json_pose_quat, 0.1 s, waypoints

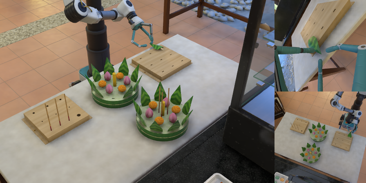R 516 33 19, 83 -1 -56, -56 -12 -82, 40, tips 0 -26 168, 23 13 168, -22 13 168. Base. Camera 1763 -1174 1056, -59 52 -62, 66 75 -1
{"arm": {"position": [0.516, 0.033, 0.019], "rotation": [0.307, -0.658, 0.589, -0.354], "gripper": 0.040, "thumb": [0.000, -0.026, 0.168], "index": [0.023, 0.013, 0.168], "middle": [-0.022, 0.013, 0.168]}, "base": [0.000, 0.000, 0.000]}

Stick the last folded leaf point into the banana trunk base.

{"arm": {"position": [0.540, 0.031, 0.019], "rotation": [0.306, -0.656, 0.592, -0.354], "index": [0.022, 0.013, 0.168]}, "base": [-0.001, 0.000, 0.000]}
